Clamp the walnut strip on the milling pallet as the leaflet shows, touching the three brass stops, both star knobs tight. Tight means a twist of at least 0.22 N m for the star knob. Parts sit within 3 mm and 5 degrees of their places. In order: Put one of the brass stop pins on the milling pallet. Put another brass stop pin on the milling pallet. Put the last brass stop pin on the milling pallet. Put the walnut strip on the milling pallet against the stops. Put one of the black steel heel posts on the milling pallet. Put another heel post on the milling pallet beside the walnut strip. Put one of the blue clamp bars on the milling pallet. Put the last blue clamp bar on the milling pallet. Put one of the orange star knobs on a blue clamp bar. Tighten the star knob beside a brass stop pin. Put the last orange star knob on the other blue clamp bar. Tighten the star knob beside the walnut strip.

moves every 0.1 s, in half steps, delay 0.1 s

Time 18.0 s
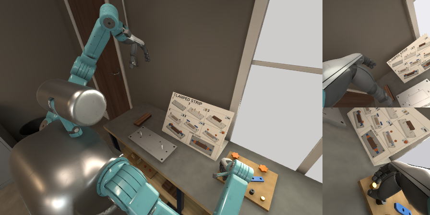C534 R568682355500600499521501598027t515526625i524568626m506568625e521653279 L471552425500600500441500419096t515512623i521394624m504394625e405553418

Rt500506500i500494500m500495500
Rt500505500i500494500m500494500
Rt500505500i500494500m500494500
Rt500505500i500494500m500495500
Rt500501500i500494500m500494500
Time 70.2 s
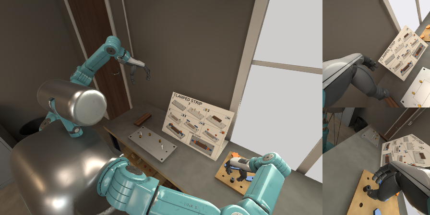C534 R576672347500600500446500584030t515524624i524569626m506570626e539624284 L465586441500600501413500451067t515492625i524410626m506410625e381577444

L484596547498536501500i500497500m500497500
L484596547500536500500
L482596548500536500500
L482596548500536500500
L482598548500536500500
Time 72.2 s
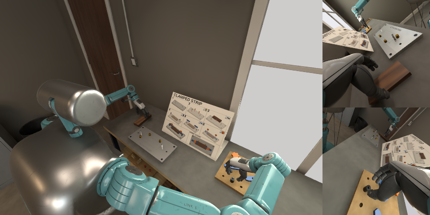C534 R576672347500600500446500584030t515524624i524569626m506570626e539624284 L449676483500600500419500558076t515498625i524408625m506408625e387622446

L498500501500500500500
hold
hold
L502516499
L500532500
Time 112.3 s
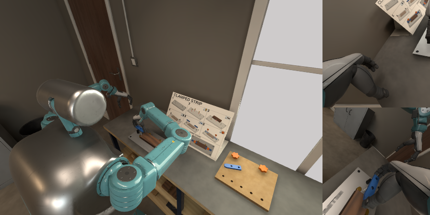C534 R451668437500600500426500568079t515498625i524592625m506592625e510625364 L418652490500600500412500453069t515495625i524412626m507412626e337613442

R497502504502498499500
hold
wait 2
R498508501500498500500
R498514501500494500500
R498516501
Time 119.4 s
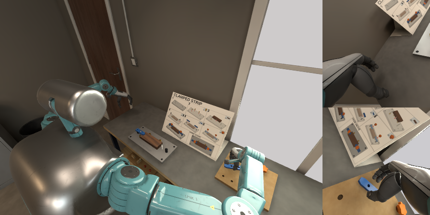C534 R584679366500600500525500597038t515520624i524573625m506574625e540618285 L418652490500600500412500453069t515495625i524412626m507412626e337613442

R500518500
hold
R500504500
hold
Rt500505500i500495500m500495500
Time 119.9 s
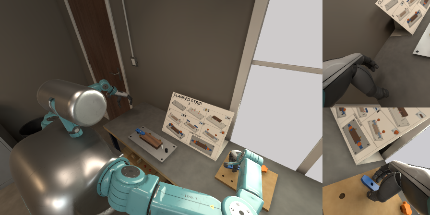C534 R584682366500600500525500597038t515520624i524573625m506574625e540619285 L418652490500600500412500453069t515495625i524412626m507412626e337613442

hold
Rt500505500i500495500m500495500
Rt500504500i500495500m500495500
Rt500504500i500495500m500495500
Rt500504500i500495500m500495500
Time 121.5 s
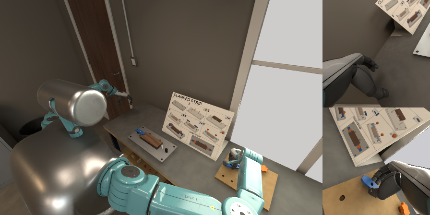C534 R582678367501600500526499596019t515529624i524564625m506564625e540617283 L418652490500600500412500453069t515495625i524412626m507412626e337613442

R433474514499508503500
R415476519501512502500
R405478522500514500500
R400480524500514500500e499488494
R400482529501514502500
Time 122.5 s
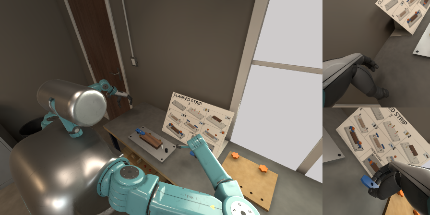C534 R533669380500600500548500588019t515529624i524564625m506564625e541618288 L418652490500600500412500453069t515495625i524412626m507412626e337613442

R403490543500514500500e508528590
R404492545500514500500e501528603
R404494545500516500500e493530614
R405496547499516503500
R407496550500514500500
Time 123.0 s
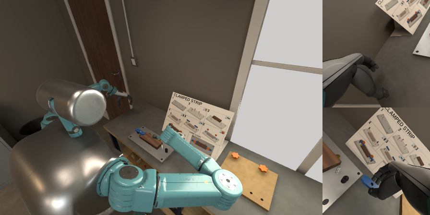C534 R508667392500600500560500580019t515529624i524564625m506564625e540626315 L418652490500600500412500453069t515495625i524412626m507412626e337613442

R415498548500512500500
R425502543500510500500
R443506534500508500500
R464510521500506500500e476508546
R480510510
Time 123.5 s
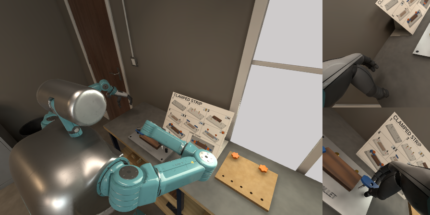C534 R490668402500600500566500575019t515529624i524564625m506564625e531631338 L418652490500600500412500453069t515495625i524412626m507412626e337613442

hold
hold
hold
hold
R501508502
R503516501500498500500
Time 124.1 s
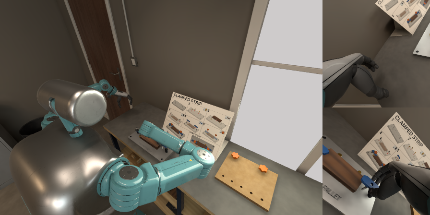C534 R490669402500600500567500575019t515529624i524564625m506564625e530632339 L418652490500600500412500453069t515495625i524412626m507412626e337613442

R502518499
R500516500
R500516500
R500516500
R500516500
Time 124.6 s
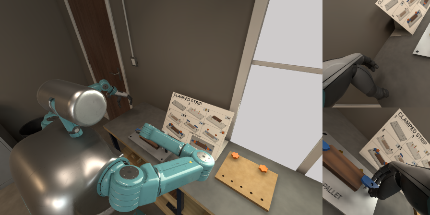C534 R490673402500600500566500575019t515529624i524564625m506564625e530633338 L418652490500600500412500453069t515495625i524412626m507412626e337613442

R500514500
R500508500
hold
hold
R500504500
R500506500t500509498i500495499m500495499
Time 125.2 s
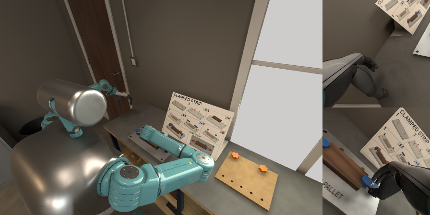C534 R490675403500600500566500575019t515529624i524564625m506564625e530635337 L418652490500600500412500453069t515495625i524412626m507412626e337613442

Rt500503500i500498500m500498500
Rt500499500i500501500m500501500
Rt500499500
R500502500t500499500i500502500m500502500
Rt500498500i500503500m500503500
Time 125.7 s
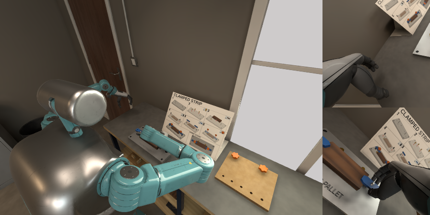C534 R490676403500600500566500575023t515527624i524565625m507565625e530635337 L418652490500600500412500453069t515495625i524412626m507412626e337613442

Rt500496500i500504500m500504500
hold
Ri500503500m500503500
hold
R500498500
R500486500
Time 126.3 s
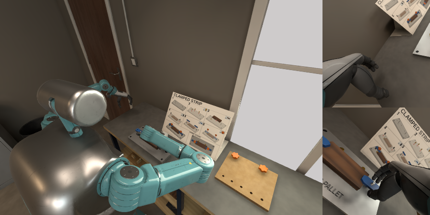C534 R490676402500600500566500575031t515524624i524570625m507570625e530635337 L418652490500600500412500453069t515495625i524412626m507412626e337613442

R504476498
R518472491
R537472481t500498500i500502500m500502500
R565476469t500492500i500508500m500508500e536470439
R585482459500502500500t500490500i500510500m500510500e542466415
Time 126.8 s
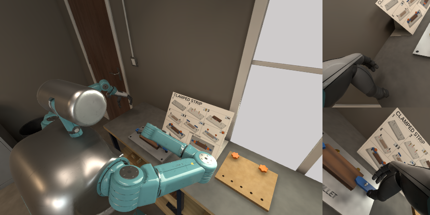C534 R495670400500600500566500575033t515523624i524571625m507571625e535631330 L418652490500600500412500453069t515495625i524412626m507412626e337613442

R596486455e537468402
R600492453498502501500e528470398
R603494456500504500500e521468397
R603496456500504500500
R604496458
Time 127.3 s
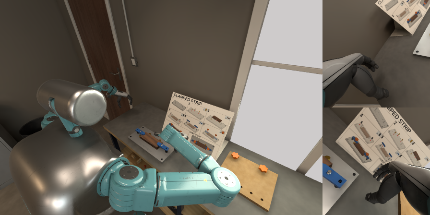C534 R521667388500600500568500574052t515514624i524580625m507581626e542622304 L418652490500600500412500453069t515495625i524412626m507412626e337613442

R604498458500502500500
R605498460500504500500
R604500462
R605500464
R605502464501502497500
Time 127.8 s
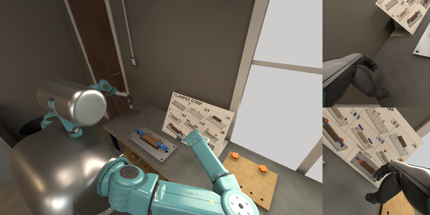C534 R549667378500600500569500572052t515513624i524580625m507581626e541616286 L418652490500600500412500453069t515495625i524412626m507412626e337613442

R608502465501504497500
R607502468500504500500
R608502469500504500500
R606504470e501492502
R606504470
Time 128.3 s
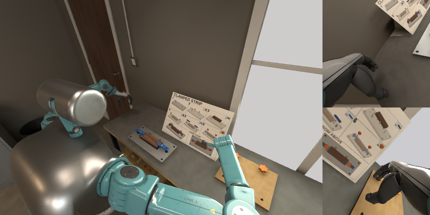C534 R577668369500600500571500570052t515513624i524580625m507581626e540614282 L418652490500600500412500453069t515495625i524412626m507412626e337613442

R607504472502502499500
R608506474500504500500
R609506476499504498500
R605508477
R595510480501502497500
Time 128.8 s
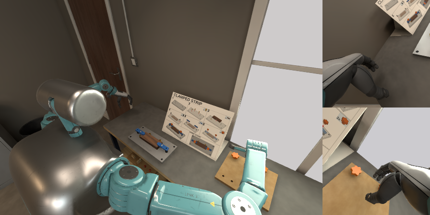C534 R606669362499600500573501569052t515513624i524580625m507581626e542616293 L418652490500600500412500453069t515495625i524412626m507412626e337613442

R574510487
R552510491499502498500
R527506495
hold
hold
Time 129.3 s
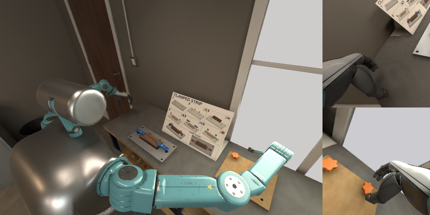C534 R620671359500600500573500568052t515513624i524580625m507581626e543618305 L418652490500600500412500453069t515495625i524412626m507412626e337613442

hold
R500502500
hold
R500502500
R499514503500498500500
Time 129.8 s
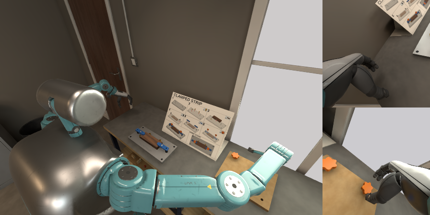C534 R620671359500600500573500568052t515513624i524580625m507581626e543618305 L418652490500600500412500453069t515495625i524412626m507412626e337613442

R497528504500494500500
R497534504
R500532500
R500526500
R500518500
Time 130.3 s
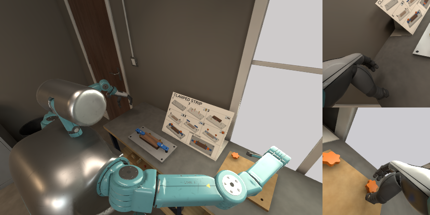C534 R620679360500600500572500570052t515513624i524580625m507581626e542621307 L418652490500600500412500453069t515495625i524412626m507412626e337613442

hold
hold
hold
Rt500506500i500495500m500495500
hold
Rt500506500i500495500m500495500
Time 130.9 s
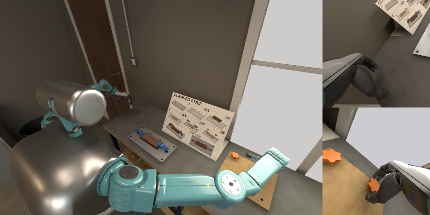C534 R620680360500600500572500570045t515517625i524577625m507577626e542622308 L418652490500600500412500453069t515495625i524412626m507412626e337613442

Rt500505500i500495500m500495500
Rt500504500i500495500m500495500
Rt500504500i500495500m500495500
Rt500504500i500495500m500495500
Rt500499500i500495500m500499500
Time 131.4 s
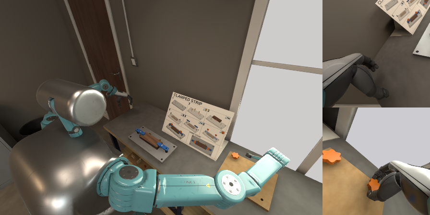C534 R620680360500600500572500570034t515521625i524571626m507571626e542622308 L418652490500600500412500453069t515495625i524412626m507412626e337613442

Rt500504499i499498499m500498499
Rt501511498i499497499m500496498
Rt501516497i499496499m500494498
Rt501512497m500495498
R500496500t501512498i499494499m500494499
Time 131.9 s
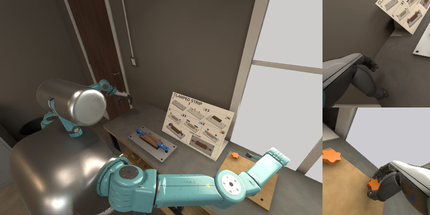C534 R620680360500600500572500570032t515523624i524570625m507571625e542622308 L418652490500600500412500453069t515495625i524412626m507412626e337613442

R498484501
R490474503500498500500
R476470506500494500500
R454470510500488500500e501482441
R429472514500482500500t501513497m499493498e499478428
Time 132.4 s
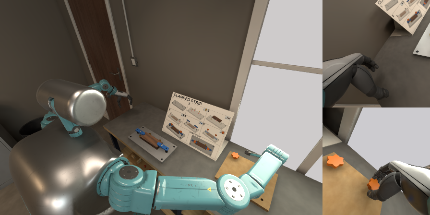C534 R615674361501600500568500573032t515523625i524570625m507570626e542619299 L418652490500600500412500453069t515495625i524412626m507412626e337613442

R411474519501478502500t501514496i499493498m499492497
R400478524501474502500t501516496i499492498
R395482527501472502500
R394484530501472502500
R394486530501472502500
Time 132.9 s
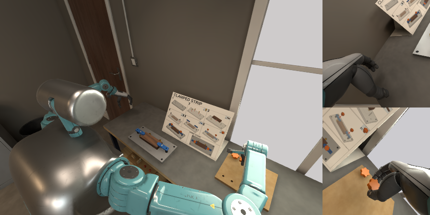C534 R589668367501600500550499586031t515523624i524569625m506570625e540615284 L418652490500600500412500453069t515495625i524412626m507412626e337613442

R395488532501472502500
R396490533499472503500
R395492536499472503500
R396492538501472502500
R397492540500470500500
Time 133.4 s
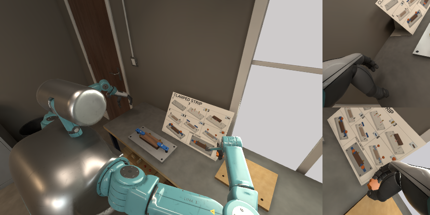C534 R561666376500600500527500596031t515523624i524569625m506570625e540614282 L418652490500600500412500453069t515495625i524412626m507412626e337613442

R398492541500470500500e507502523
R400494542501472502500
R400494542499472503500
R398494543498472501500
R399494545500472500500
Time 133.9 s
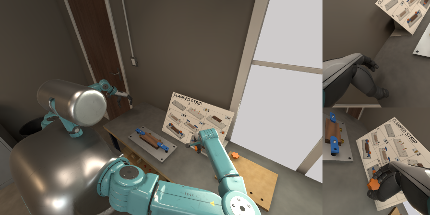C534 R537664385500600500504500600031t515523624i524569625m506570625e541616288 L418652490500600500412500453069t515495625i524412626m507412626e337613442

R402496546501472502500
R403498548501472502500
R402498550500472500500e501512576
R403498552500472500500
R404496554501472502500t500516496
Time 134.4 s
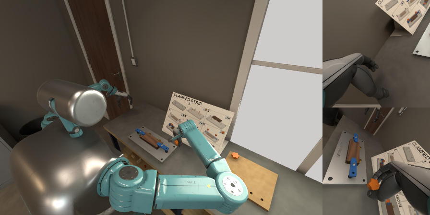C534 R508663399500600500476500597031t515523624i524569625m506570625e542621309 L418652490500600500412500453069t515495625i524412626m507412626e337613442

R407498555501472502500
R407500555500472500500
R406500557500474500500
R407500559500474500500
R408500561503472501500e459500591
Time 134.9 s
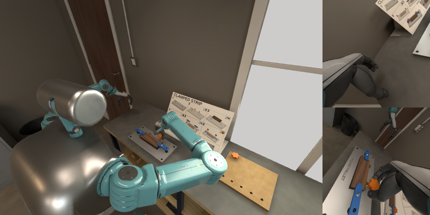C534 R484663414500600499452501588031t514523624i524569625m506570625e535625334 L418652490500600500412500453069t515495625i524412626m507412626e337613442

R409500560503472501500
R410500562500472500500
R410502562500474500500
R418504560503476501500 L500500500
R428504553503478501500
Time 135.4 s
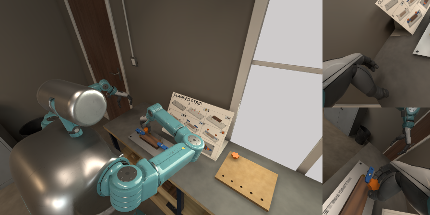C534 R460664430500600500432500573031t514523624i524569625m506570625e520625356 L418652490500600500412500453069t515495625i524412626m507412626e337613442

R445506542502482499500
R465510527500488500500
R483510515
R494506505
hold
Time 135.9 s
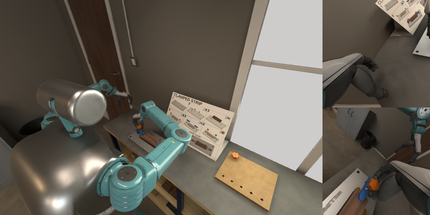C534 R451666437500600500426500567031t514523624i524569625m506570625e511625364 L418652490500600500412500453069t515495625i524412626m507412626e337613442

hold
hold
R501510497
R503518496
R501518497
R500514500
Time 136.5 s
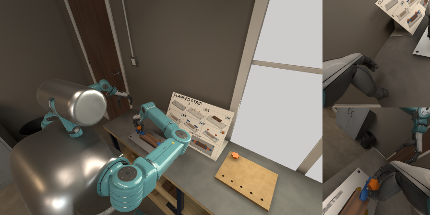C534 R452668436500600500426500567031t514523624i524569625m506570625e511627363 L418652490500600500412500453069t515495625i524412626m507412626e337613442

R500512500
R500508500500506500500
R500504500500538500500
R500502500499572498500t502513497i499494499m500493498e506510490
R500502500500596500500t502511498m500494498
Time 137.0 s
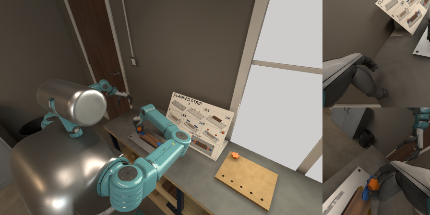C534 R451670436500600500439500579031t514523624i524569625m506570625e512628362 L418652490500600500412500453069t515495625i524412626m507412626e337613442

R500502500500608500500t502513498m500493498
R498502501500614500500t502515497i499492498m500492498
R498502501500614500500e435500540
R500500500502586499500e449478537
R500496500501542497500
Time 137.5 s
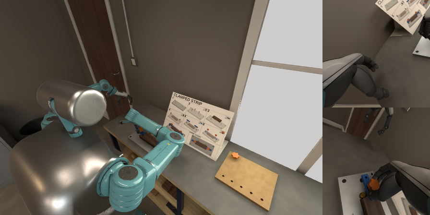C534 R451670437499600500530500595031t514523624i524569625m506570625e501629368 L418652490500600500412500453069t515495625i524412626m507412626e337613442

R502494499t502513497i499494499m500493498e494480510
Rt502512498i499495499m500494498
R500496500500500500500t502513497i499494499m500493498
R500496500t501515496i499492498m500492497
Rt501516496
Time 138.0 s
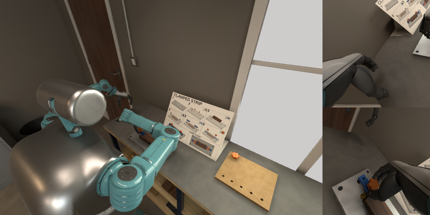C534 R451670437500600500540500592032t515523625i524570626m507571626e500627369 L418652490500600500412500453069t515495625i524412626m507412626e337613442

Rt501511498i499494499m500494498
Rt500503500i499499500m500498500
Rt500499500i500501500m500501500
Rt500499500i500502500m500502500
Rt500498500i500502500m500502500
Rt500498500i500503500m500503500
Rt500494500i500506500m500506500
Rt500492500i500508500m500508500
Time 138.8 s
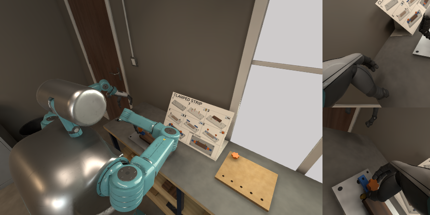C534 R451669437500600500540500592040t515519625i524574626m507575626e500627369 L418652490500600500412500453069t515495625i524412626m507412626e337613442

Rt500494500
hold
hold
hold
R504500500
R520502503e516486496
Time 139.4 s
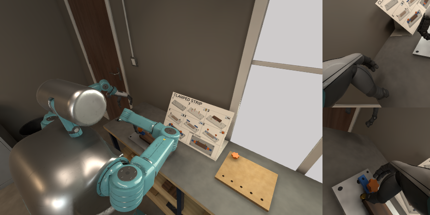C534 R451669437500600500540500592052t515513625i524580626m507581626e500627369 L418652490500600500412500453069t515495625i524412626m507412626e337613442

R533504508e525476496
R525504514e513480500
R505502518500498500500
R480498517500492500500
R465498516500486500500
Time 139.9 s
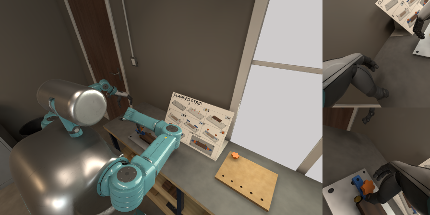C534 R454670440501600500537500593054t512511625i524580626m507581626e502623370 L418652490500600500412500453069t515495625i524412626m507412626e337613442

R464500523501482502500t504503500
R473500534501480502500t505505500
R489500539500482500500t505508500
R505498540502482499500t503510499
R521498532502482499500t500511499
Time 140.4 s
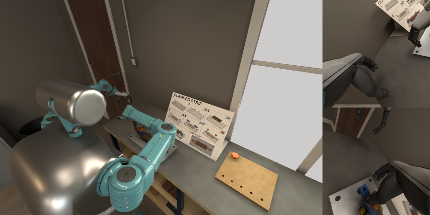C534 R448670446500600499523501597058t518508625i524580626m507581626e497623372 L418652490500600500412500453069t515495625i524412626m507412626e337613442

R532500519502482499500t497510499
R538502503500482500500t494506500
R536504486500480500500t492501500
R524504472500480500500t491496501
R510504463500480500500t492491501
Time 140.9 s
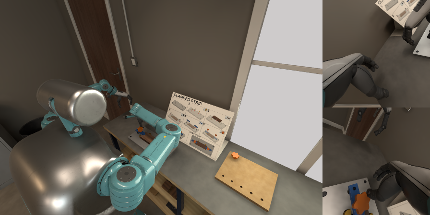C534 R455670449500600500507500600040t518525623i524580626m507581626e502622370 L418652490500600500412500453069t515495625i524412626m507412626e337613442

R493504461500480500500t496488501e529498483
R477502464498480501500t499487501
R465502475498480501500t502488501
R457502486500480500500t505491501
R454502503500482500500t507495500
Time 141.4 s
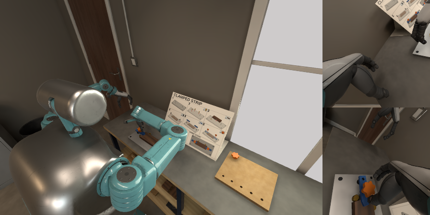C534 R451670441501600500487500599057t508509624i524580626m507581626e508623366 L419652490500600500412500453069t515495625i524412626m507412626e337613442

R459500517500482500500t508500500
R472500528501482502500t508504500
R486500534501482502500t506509501
R504500534500482500500t502511500
R518500531500480500500t498513500
